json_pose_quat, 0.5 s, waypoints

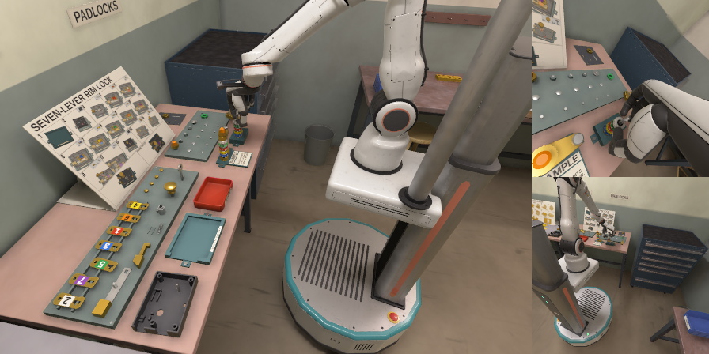R 576 -5 902, 0 0 -100, 70 -71 0, 16, tips 25 40 154, 25 93 157, 9 61 105, -14 57 94, -30 55 84. Base. Camera 148 850 1443, 26 -72 -65, -93 -36 3
{"arm": {"position": [0.576, -0.005, 0.902], "rotation": [0.000, -0.925, -0.380, -0.002], "gripper": 0.016, "thumb": [0.025, 0.040, 0.154], "index": [0.025, 0.093, 0.157], "middle": [0.009, 0.061, 0.105], "ring": [-0.014, 0.057, 0.094], "little": [-0.030, 0.055, 0.084]}, "base": [0.000, 0.000, 0.000]}

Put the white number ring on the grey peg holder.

{"arm": {"rotation": [0.000, -0.925, -0.380, -0.003], "gripper": 0.009, "thumb": [0.025, 0.045, 0.154], "index": [0.025, 0.088, 0.155], "middle": [0.009, 0.062, 0.103], "ring": [-0.014, 0.057, 0.092], "little": [-0.030, 0.056, 0.083]}}
